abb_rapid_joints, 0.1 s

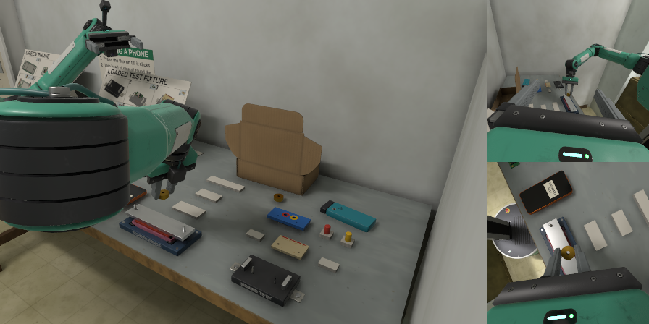R joints 94 51 -107 105 -72 58 -49, 558 -181 109, -5 42 -91, 99 11 0, 27. L joints 46 32 -12 95 118 -80 134, 605 173 380, -1 -100 -8, -100 1 -2, 110. Torso joints 618. Camera 317 -842 517, 52 73 -44, 82 -57 1
T_ROB_R: MoveAbsJ [94.3,50.6,-107.4,105.3,-72.1,58.2,-49.3], vmax, fine, tool0;
T_ROB_R: g_MoveTo 26.9;
T_ROB_L: MoveAbsJ [46.5,31.5,-12.2,95.5,118.1,-80.3,134.2], vmax, fine, tool0;
T_ROB_L: g_MoveTo 110.0;
Set_torso [618.4];

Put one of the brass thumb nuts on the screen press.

T_ROB_R: MoveAbsJ [93.9,46.4,-107.2,108.5,-72.7,58.3,-50.4], vmax, fine, tool0;
T_ROB_R: g_MoveTo 17.1;
T_ROB_L: MoveAbsJ [46.8,31.6,-12.3,95.5,118.1,-80.3,134.5], vmax, fine, tool0;
Set_torso [616.2];
